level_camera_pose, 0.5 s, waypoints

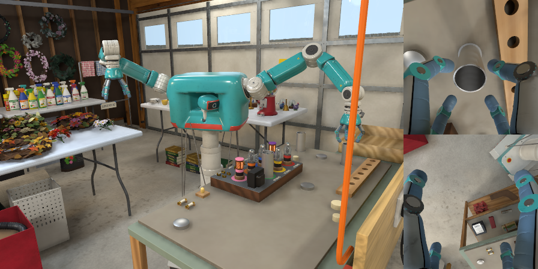R -411 182 1399, 0 100 0, 93 0 -36, 126, tips 0 -73 123, 72 0 123, 0 72 123, -72 0 123. L 660 416 1306, 1 100 -1, 98 -1 -20, 60, tips 0 36 123, 36 0 123, 0 -37 123, -37 0 123. Base. Camera 546, -1 27 96, 100 4 0
R397546600500600500593500464126t500500500i500500500m500500500r500500500 L665604576501600499598499480060t500500500i500500500m500500500r500500500 B500500500

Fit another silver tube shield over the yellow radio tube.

L665613576501600499598499480046t500492500i491500500m500507500r507500500
